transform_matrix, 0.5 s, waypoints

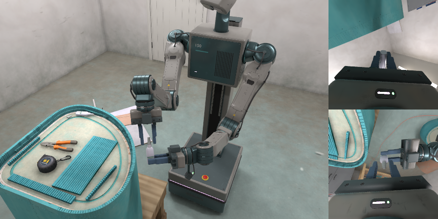R 770 -43 1065, 31 22 -92, -58 82 0, 34. L 794 -22 996, 58 -81 1, 73 53 42, 18. Camera 1353 326 1700, -72 -37 -58, -45 89 -1
right matrix: -0.753 -0.578 0.315 0.770 -0.535 0.816 0.219 -0.043 -0.383 -0.003 -0.924 1.065; gripper: 0.034
left matrix: 0.351 0.734 0.582 0.794 0.235 0.532 -0.813 -0.022 -0.906 0.422 0.014 0.996; gripper: 0.018

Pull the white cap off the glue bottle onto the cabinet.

right matrix: -0.754 -0.584 0.301 0.790 -0.543 0.812 0.216 -0.029 -0.371 -0.001 -0.929 1.075
left matrix: 0.050 0.810 0.584 0.794 0.039 0.583 -0.812 -0.022 -0.998 0.063 -0.002 0.992; gripper: 0.000
